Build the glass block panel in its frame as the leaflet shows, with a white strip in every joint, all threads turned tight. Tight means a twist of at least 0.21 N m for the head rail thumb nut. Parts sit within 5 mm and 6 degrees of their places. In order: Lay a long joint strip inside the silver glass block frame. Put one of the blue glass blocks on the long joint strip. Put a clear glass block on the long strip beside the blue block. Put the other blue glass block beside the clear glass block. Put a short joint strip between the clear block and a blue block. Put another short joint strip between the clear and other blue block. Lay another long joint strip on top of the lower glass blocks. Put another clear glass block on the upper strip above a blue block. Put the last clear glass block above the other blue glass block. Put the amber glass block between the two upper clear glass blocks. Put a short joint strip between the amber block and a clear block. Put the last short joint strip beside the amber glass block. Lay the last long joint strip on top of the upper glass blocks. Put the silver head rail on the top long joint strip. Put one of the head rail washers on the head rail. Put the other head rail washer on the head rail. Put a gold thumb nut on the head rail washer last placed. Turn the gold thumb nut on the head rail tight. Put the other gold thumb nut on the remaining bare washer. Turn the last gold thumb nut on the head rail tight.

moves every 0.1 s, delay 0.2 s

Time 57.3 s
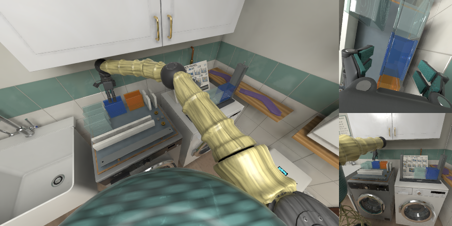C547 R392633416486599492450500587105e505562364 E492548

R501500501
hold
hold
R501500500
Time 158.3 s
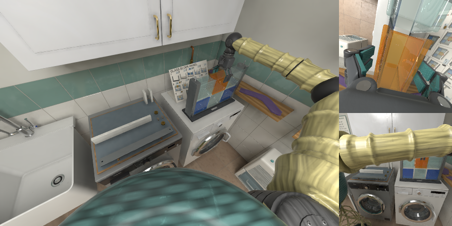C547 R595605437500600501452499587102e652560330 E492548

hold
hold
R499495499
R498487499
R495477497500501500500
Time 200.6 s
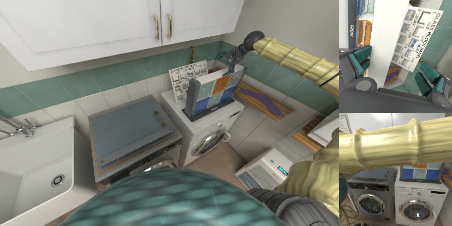C547 R593588441473582550460443572112e668558308 E492548

R496483485499499500500
R487488482497499499500
R478495479496499498500
R468502475496499497500e497499505
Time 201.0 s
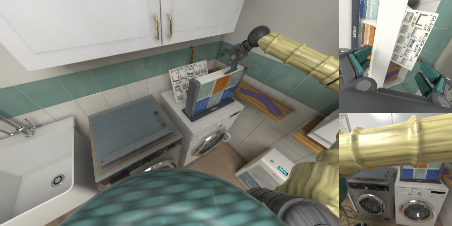C547 R592581436472582550460443572112e669556305 E492548

R461506471495499497500e495498508
R457509470495499497500e493496511
R457509470495499497500e492495512
R457510469495499497500e491494513
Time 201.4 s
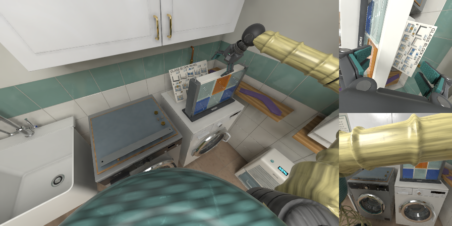C547 R578582424475586544457450575112e667555308 E492548

R457510470495499498500e490495515
R457511470495499498500
R457513471495499498460
R458516471495499497460
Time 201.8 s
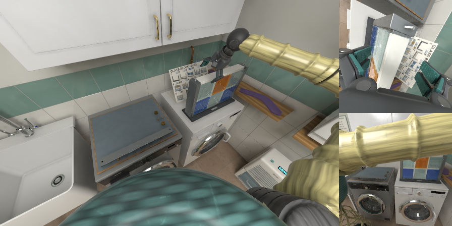C547 R559587411479590538454457577112e663553315 E492548

R459518472496498497460e484497521
R460522473495499497474e481499524
R462526473494500497500e480497524
R464531472493499497500e479499524
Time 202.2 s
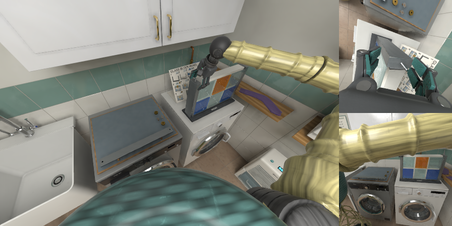C547 R542594400482593532451463579070e656550324 E492548

R466534475493500496500e477503526
R470535477493501496500e475503526
R472538478493501496500e474505526
R472538478493501496500e474508526
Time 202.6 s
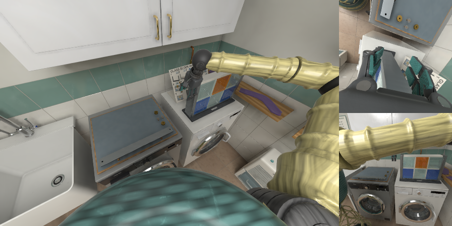C547 R526608388488597523450474583068e646550336 E492548

R472539478494501497500e472510525
R472539478494501497500e472511524
R473540478494501497500e470513524
R473539479494501497500e467516524
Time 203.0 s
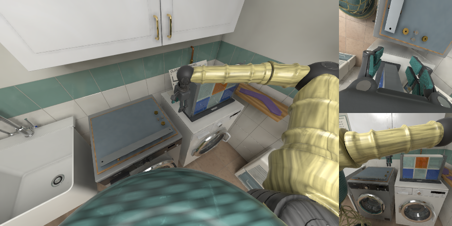C547 R514625379493599513450485585068e633554347 E492548

R473538479493501497500e466517523
R476535480494500497500e468516520
R480529483496500498500e474516515
R485521488
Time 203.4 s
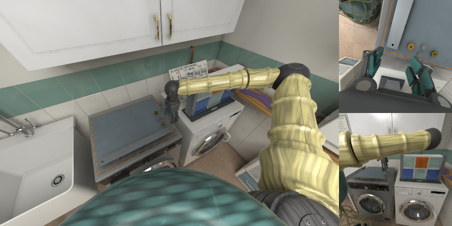C547 R502643370499600503451496587068e619561357 E492548

R490515491499500500500
R495507496
hold
hold
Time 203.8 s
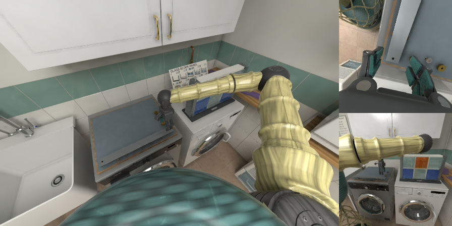C547 R496651365500600500451500587068e613565361 E492548

hold
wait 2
R500500500
R501500500
hold
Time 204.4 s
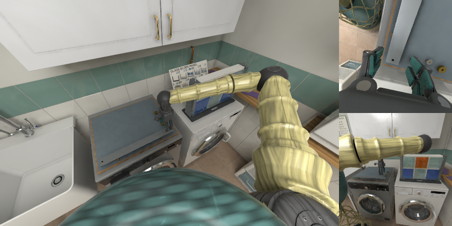C547 R496651365500600500451500587068e614565360 E492548

hold
hold
R489502494
R478504487e478504510
R467507482e467507515
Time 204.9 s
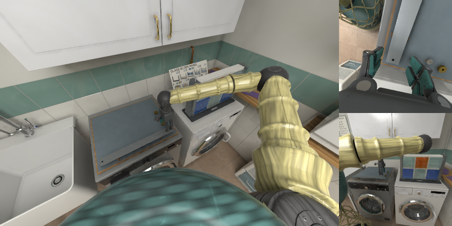C547 R496651365500600500451500587068e612565361 E492548

R461508479e458509516
R458509476e455508516
R458510475e453510514
R458507476e451508512
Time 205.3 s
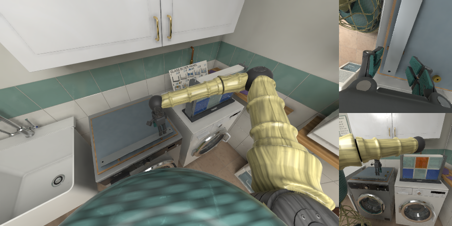C547 R481655357500600500451500587068e595569368 E492548

R458509476e453509511
R460509477
R464510480e458512505
R473514485e470514503
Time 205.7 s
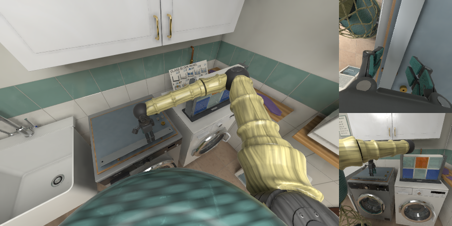C547 R465658348500600500451500587068e579571372 E492548

R482519489e478516501
R491519495e489515500
R497516498
R500509499
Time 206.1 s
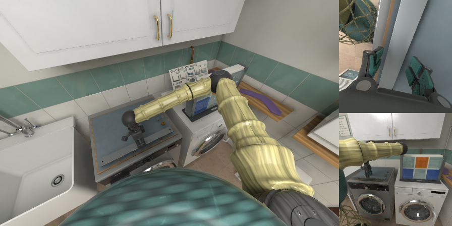C547 R452665341500600500451500587068e564578374 E492548

hold
hold
R500500500500500500472
hold
